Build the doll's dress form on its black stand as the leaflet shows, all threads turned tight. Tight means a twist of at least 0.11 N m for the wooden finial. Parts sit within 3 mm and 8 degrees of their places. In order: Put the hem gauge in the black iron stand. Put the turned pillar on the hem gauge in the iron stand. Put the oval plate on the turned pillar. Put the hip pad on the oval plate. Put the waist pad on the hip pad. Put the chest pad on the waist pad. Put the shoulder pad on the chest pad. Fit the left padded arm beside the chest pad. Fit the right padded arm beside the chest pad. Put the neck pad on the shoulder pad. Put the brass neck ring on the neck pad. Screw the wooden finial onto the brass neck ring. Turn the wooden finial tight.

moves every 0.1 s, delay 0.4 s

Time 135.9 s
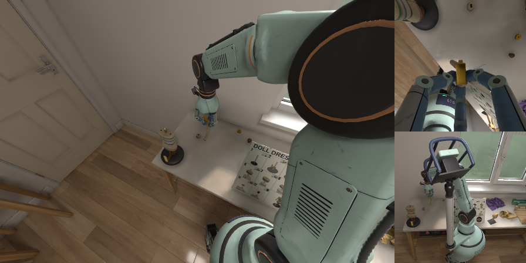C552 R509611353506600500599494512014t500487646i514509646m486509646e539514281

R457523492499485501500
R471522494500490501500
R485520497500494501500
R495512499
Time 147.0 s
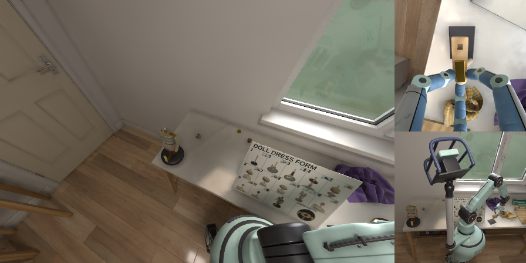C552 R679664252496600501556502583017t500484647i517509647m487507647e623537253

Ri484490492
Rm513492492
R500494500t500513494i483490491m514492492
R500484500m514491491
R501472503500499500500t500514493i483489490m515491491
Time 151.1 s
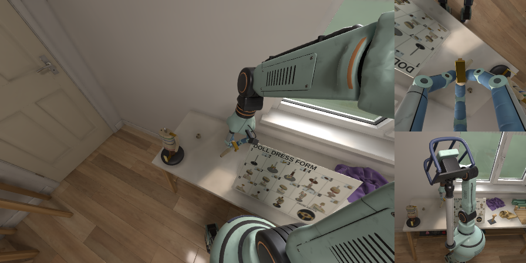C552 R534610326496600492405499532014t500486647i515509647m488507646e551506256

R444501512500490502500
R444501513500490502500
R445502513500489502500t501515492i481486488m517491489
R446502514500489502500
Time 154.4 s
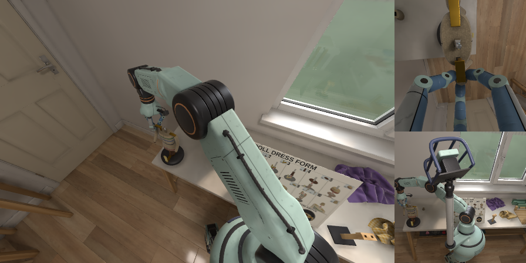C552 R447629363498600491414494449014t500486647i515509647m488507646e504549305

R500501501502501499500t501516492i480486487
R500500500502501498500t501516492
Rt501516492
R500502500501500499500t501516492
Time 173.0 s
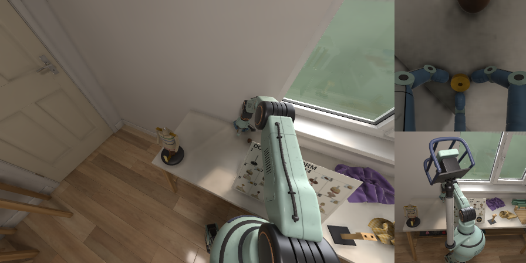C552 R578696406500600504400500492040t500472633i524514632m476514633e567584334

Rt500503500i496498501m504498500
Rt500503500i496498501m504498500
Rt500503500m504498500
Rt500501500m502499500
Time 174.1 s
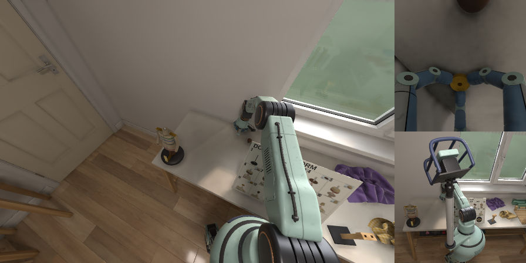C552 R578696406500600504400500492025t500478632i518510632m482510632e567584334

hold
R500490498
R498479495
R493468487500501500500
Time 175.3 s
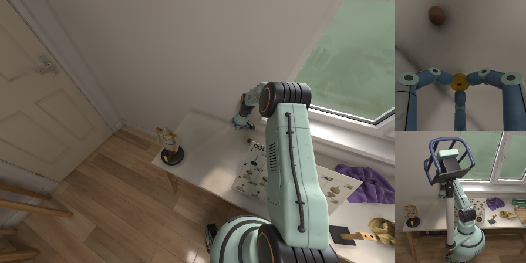C552 R567676397500600505400500499024t500479632i517510632m483510632e560560327

R457472483499509500500
R457473483499508500500
R456474483499508500500
R456474484499508501500
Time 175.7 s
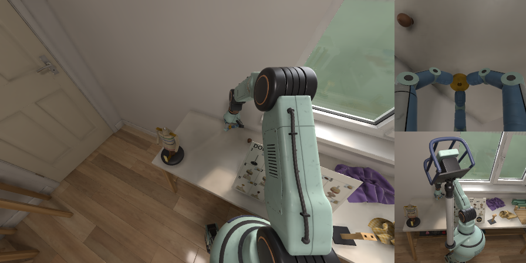C552 R549664389501600504401500512024t500479632i517510632m483510632e551547320

R455474484499508501500
R455475485499508500500
R455476485499508500500
R455476485500509501500
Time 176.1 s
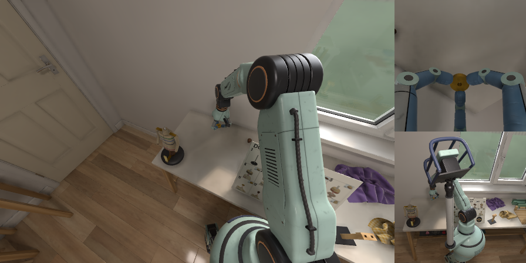C552 R530652382501600504403501525024t500479632i517510632m483510632e542537312

R454475484500509501500
R455476484499508500500
R455476485499508500500
R454476485500508500500i496496498m504497498
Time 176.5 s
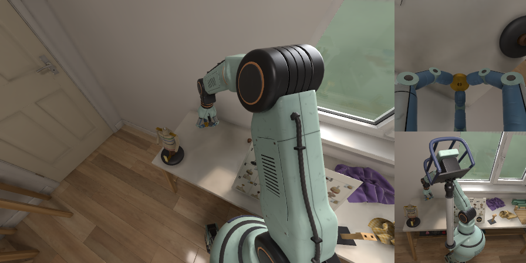C552 R510641375502600503407501536024t500479632i517510632m483510632e534532305

R455476485500508501500
R455476484499508501500
R456476484499508500500
R458478486500508500500
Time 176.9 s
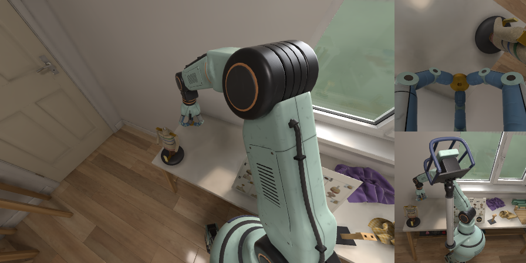C552 R490630368502600502412501548024t500479632i517510632m483510632e527529299

R462482488500507501500
R476495492499504501500
R491508497
R499509500500500500500
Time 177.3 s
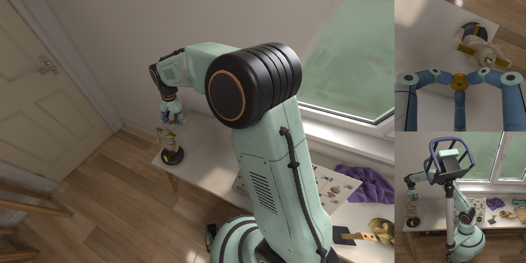C552 R471619360502600502419501559024t500479633i517509632m483509632e519529295

hold
hold
hold
R500500500
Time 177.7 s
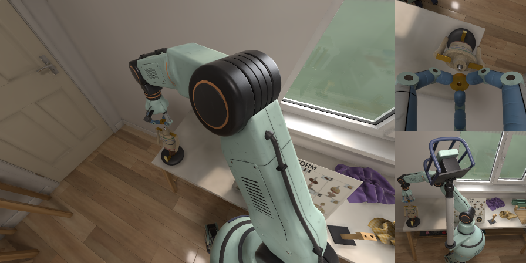C552 R460617357502600501423501564024t500479633i517509632m483509632e514531294

R500502500
R500504500
R500506499
R500506499
R500506499500500501500
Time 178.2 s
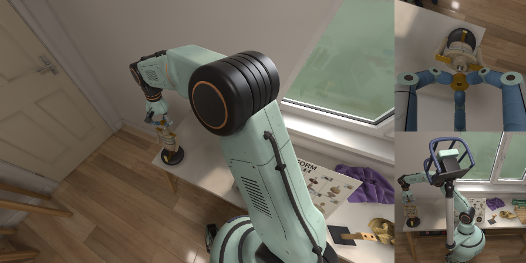C552 R460618357502600501423501564024t500479633i517509632m483509632e514531294

R500505500i495497496m503497498
R500505500
R500505500
R500505500
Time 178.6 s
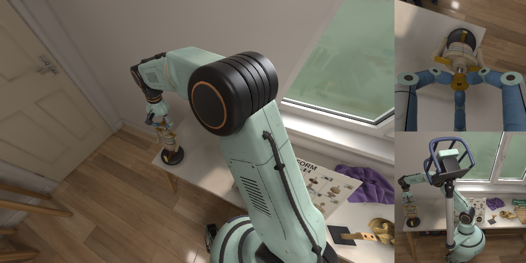C552 R460620357502600501423501564024t500479633i517509632m483509632e514531294

R500505499
R500506499
R500506500
R500505500
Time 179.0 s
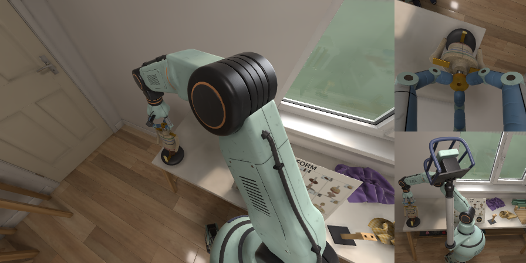C552 R460622357501600501423500564024t500478633i517509632m482509632e514532295

R500505500
R500506500
R500506500
R500505500
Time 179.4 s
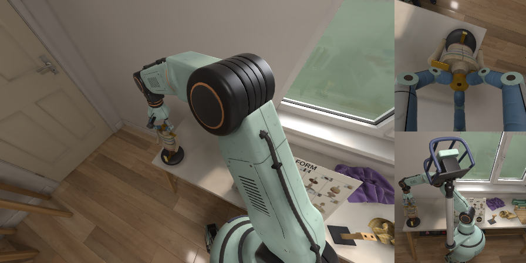C552 R460625356501600501423500564024t500478633i517509632m482509632e513532295

R500505500
hold
Ri496497497m504498498
R500500500
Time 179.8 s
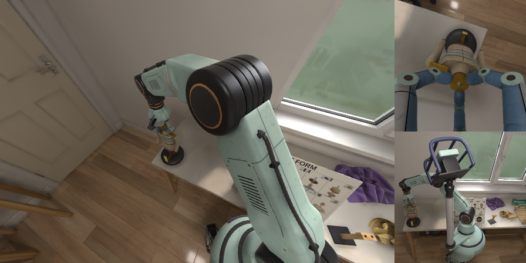C552 R460627356501600501423500564024t500478633i517509632m482509632e513533296

hold
Ri497497498m504498499
Rt500497504i502500504m498502504
Rt500478514i520511515m480512515
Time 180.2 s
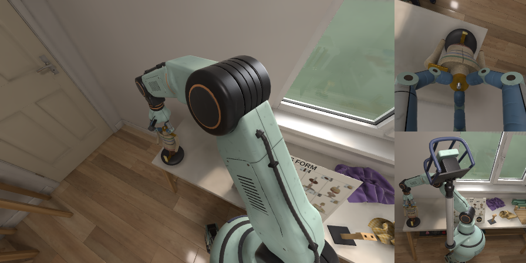C552 R460628356501600501423500564024t500478633i517509632m482509632e513533296

Rt500457516i536521517m462523516
Rt500449509i545527510m453528509
Rt500463500i532520501m468519500
Rt500480497m483510497
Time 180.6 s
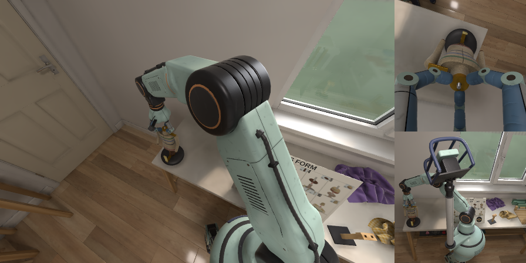C552 R460628357501600501423500564025t500478633i518509633m482509634e513533296

Ri509506497m493504497
hold
R500498500t500505500i496498499m504498499
R500489500t500513500i490494500m510494500
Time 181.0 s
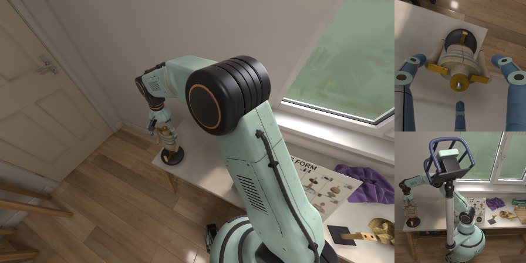C552 R460629356501600501423500564130t500425649i562535649m436537649e513533296

R502478499t500512500i490494500m510494500
R512469496499496500500t500510500i491494500m510495500
R525466492499491500500t500506500i491495500m510495500
R538476492500488500500t500505500i490495500m510494500
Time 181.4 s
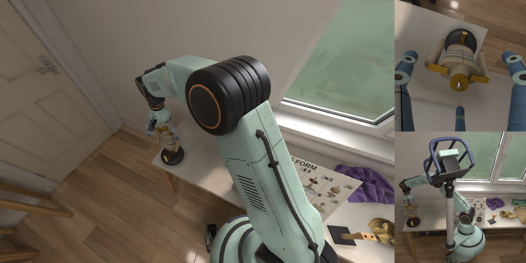C552 R460628356501600501423500564142t500419647i568539647m431540647e513533296

R547489495500486500500t500505500i490495500m510494500
R548506502499487500500t500507500i490494500m510494500
R547519509499489500500t500508500i490494500m510494500
R546525512500490499500t500509500i490494500m510494500
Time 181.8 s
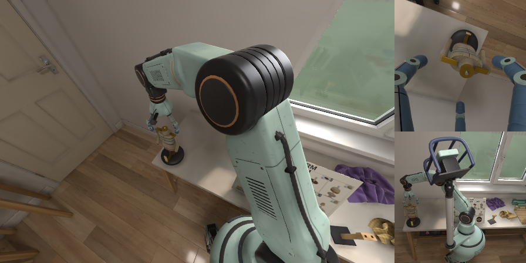C552 R466616355501600501419500559113t500434647i555532647m445532647e518527292

R546526512500491499500t500509500i490494500m510494500
R546526511500491500500t500508500i490494500m510494500
R546525511500490500500t500508500i489494500m511494500
R546525511500490499500t500511500i494496500m506497500
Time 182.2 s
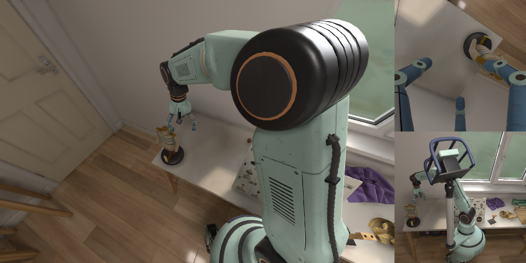C552 R486618355500600501409499543089t500442647i543525647m457525647e529521289

R545525511500491499500t500512500i495497500m505497500
R545526512500491500500t500513500i497498500m503498500
R545525512500491500500t500503499i495497499m505497499
R547526511500490499500t500510496i485492494m515491494
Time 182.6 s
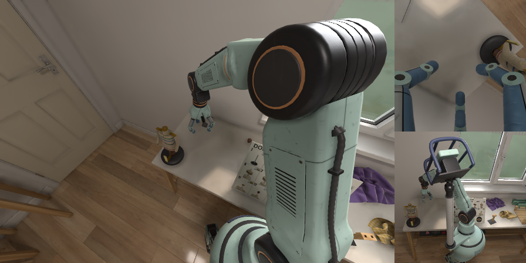C552 R506629361499600501404499529063t500453647i531518647m469518647e535522293

R547526511501490499500t500505499i496498499m504497499
R546526511501491500500t500512497i491495496m509495496
R545525512500491500500t500498501i505503502m495503502
R546525512500490499500t500498501i507504502m493504502
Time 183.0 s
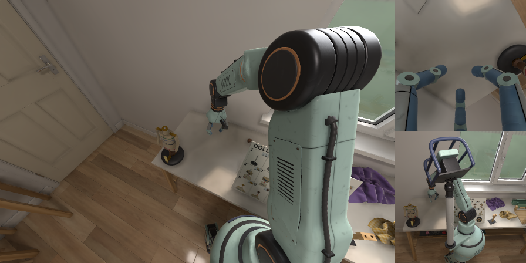C552 R525640366499600500401499515046t500466647i526515647m474515647e542525299

R546526511500490499500t500496502m492505503
R546526511501491500500
R545525512501491500500i502501501
R546525512500490500500
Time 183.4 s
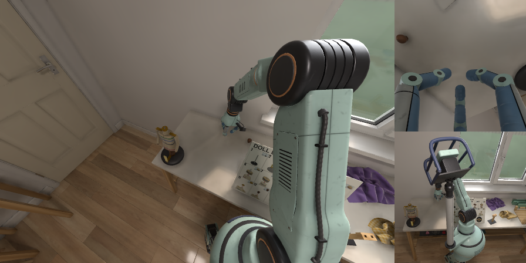C552 R545651371499600500400499500027t500475645i517510644m483510644e550531307

R546526511500490499500
R543525511501491499500
R540523510501492500500
R532518508500494500500
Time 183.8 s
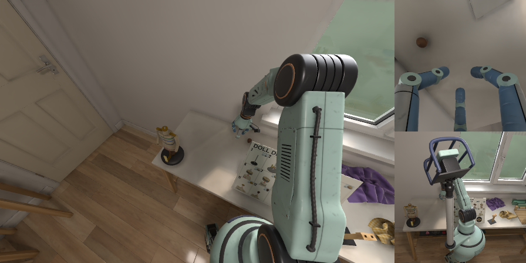C552 R565663376499600500401499486041t500471646i525514646m476514646e559540315

R522512505500496499500
R510506503501497499500
R503501501
hold
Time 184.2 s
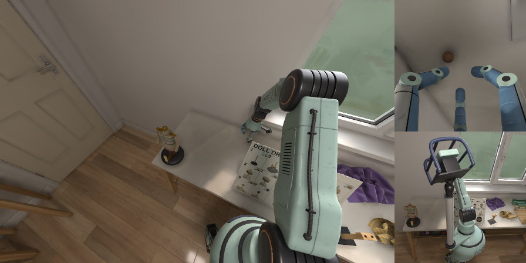C552 R585673381499600500404499472042t500471646i525515647m475514646e570551321

R500500500
R500502500
R499508500
R499515500
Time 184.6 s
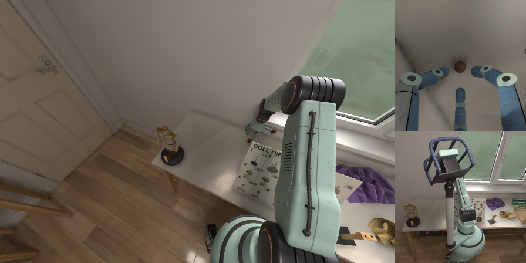C552 R591677383499600500405499467042t500471646i525515647m475514646e573555322

R500521500
R500523501
R500520500
R500514500
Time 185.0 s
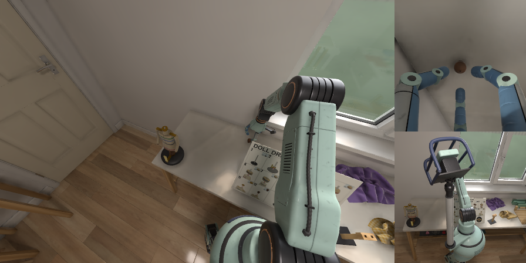C552 R591678383500600501405500467042t500471646i525515647m475514646e573556323

R500507500
hold
hold
hold
